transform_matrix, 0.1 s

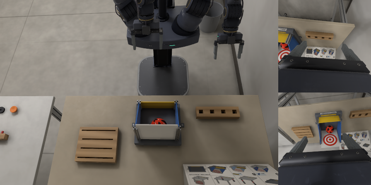R 440 -70 1242, 43 0 -90, 1 100 0, 110. L 379 334 1067, 58 0 -82, -1 100 0, 110. Base. Camera 1103 -3 2072, -45 -10 -89, -4 99 -9
right matrix: -0.905 0.005 0.426 0.440 0.007 1.000 0.002 -0.070 -0.426 0.004 -0.905 1.242; gripper: 0.110
left matrix: -0.816 -0.006 0.578 0.379 -0.005 1.000 0.004 0.334 -0.578 0.001 -0.816 1.067; gripper: 0.110
base: 0.000 0.000 0.000

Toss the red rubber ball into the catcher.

done
